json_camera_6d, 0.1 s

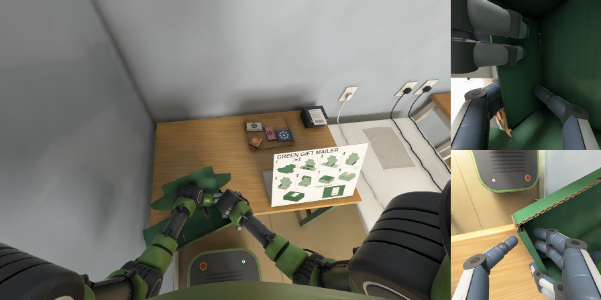R 26 292 950, -25 45 86, -96 -4 -26, 26, tips 0 -22 145, 12 21 146, -12 21 146. L -12 241 995, 74 16 65, -64 45 62, 27, tips 0 22 145, 12 -22 146, -12 -21 147. Base. Camera 1023, 0 -51 -86
{"right": {"position": [0.026, 0.292, 0.950], "rotation": [0.079, 0.891, -0.448, -0.965, -0.044, -0.259], "gripper": 0.026, "thumb": [0.000, -0.022, 0.145], "index": [0.012, 0.021, 0.146], "middle": [-0.012, 0.021, 0.146]}, "left": {"position": [-0.012, 0.241, 0.995], "rotation": [0.199, 0.878, -0.436, -0.640, 0.453, 0.621], "gripper": 0.027, "thumb": [0.000, 0.022, 0.145], "index": [0.012, -0.022, 0.146], "middle": [-0.012, -0.021, 0.147]}, "base": [0.000, 0.000, 0.000]}

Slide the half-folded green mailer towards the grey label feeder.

{"right": {"position": [0.025, 0.301, 0.969], "rotation": [0.080, 0.891, -0.448, -0.964, -0.045, -0.260], "gripper": 0.026, "thumb": [0.000, -0.022, 0.145], "index": [0.012, 0.021, 0.146], "middle": [-0.012, 0.021, 0.146]}, "left": {"position": [-0.015, 0.247, 0.998], "rotation": [0.191, 0.881, -0.433, -0.638, 0.447, 0.627], "gripper": 0.012, "thumb": [0.000, 0.018, 0.144], "index": [0.012, 0.006, 0.137], "middle": [-0.012, -0.021, 0.147]}, "base": [0.000, 0.000, 0.000]}
